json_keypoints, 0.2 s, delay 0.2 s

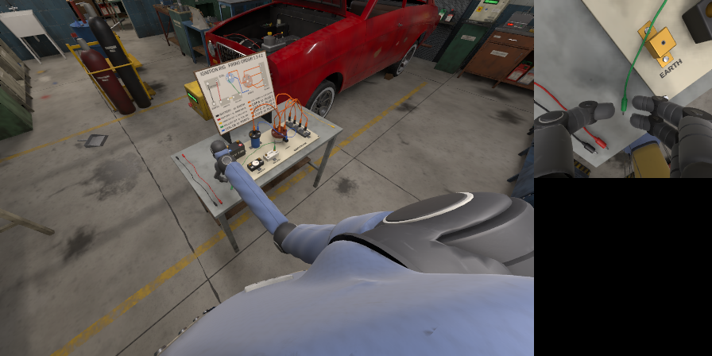R 792 -109 870, -4 -4 -100, -47 -88 5, 23, tips 0 -23 158, 15 22 160, -15 22 160. Base. Camera 125 -36 1721, 55 -26 -79, -43 -90 0
{"arm": {"points": [796.6, -104.6, 989.8, 802.3, -90.3, 868.9, 782.1, -128.1, 871.0], "thumb": [0.0, -23.4, 158.5], "index": [15.2, 22.1, 159.6], "middle": [-15.2, 21.8, 160.0]}, "base": [0.0, 0.0, 0.000]}

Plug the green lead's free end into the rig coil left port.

{"arm": {"points": [786.5, -113.4, 954.6, 795.6, -94.6, 834.5, 774.6, -132.0, 834.7], "index": [15.2, 22.4, 160.0], "middle": [-15.2, 22.5, 160.3]}, "base": [-0.1, -0.1, -0.001]}
